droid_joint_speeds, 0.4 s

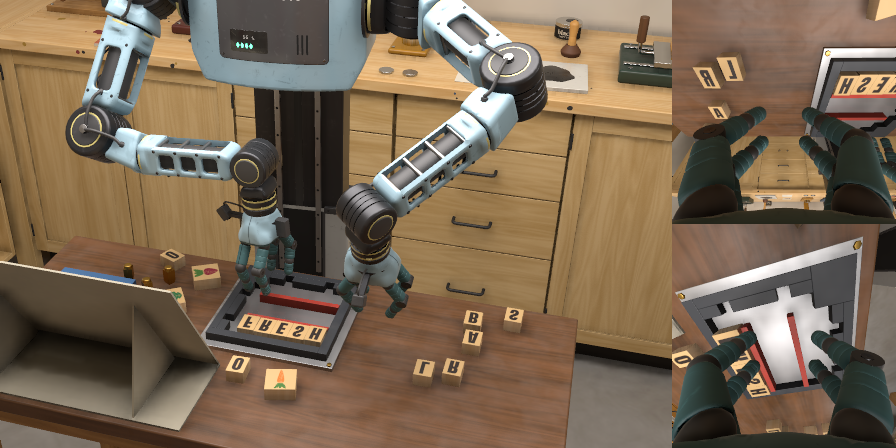R joints 33 18 -80 108 -146 90 101, 287 24 77, 3 8 -100, -95 32 -1, 56, tips 19 -36 131, 19 36 131, -19 37 131, -19 -36 131. L joints 81 46 -109 92 -84 81 -51, 396 234 132, -36 4 -93, -10 -99 0, 36, tips 19 26 131, 19 -26 131, -19 -26 131, -19 26 131. Torso joints 909. Base. Camera 1584 391 991, -84 -16 -51, -19 98 0

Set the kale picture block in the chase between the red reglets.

[-0.42, 0.92, 0.38, 0.55, -0.26, -0.53, 0.66, 0.49, 0.000, 0.000, 0.000, 0.000, 0.000, 0.000, 0.000, 0.000, 0.000, 0.000, 0.000, 0.000, 0.00, 0.00, 0.00, 0.00, 0.00, 0.00, -0.01, 0.68, 0.000, 0.000, 0.000, 0.000, 0.000, 0.000, 0.000, 0.000, 0.000, 0.000, 0.000, 0.000, 0.000, 0.000, 0.000, 0.000]
